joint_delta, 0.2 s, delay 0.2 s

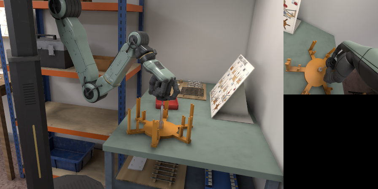R joints 56 17 128 -8 -109 7, 355 -423 143, -1 0 -100, 36 -93 0, 27, tips 23 25 129, 22 87 130, 8 54 76, -14 52 67. Torso joints 620. Base. Camera -175 -1171 470, 47 82 -32, 87 -49 3

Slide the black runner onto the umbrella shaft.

R502491497504515514485t501519493i503481493m500500500r500500500 B500500500
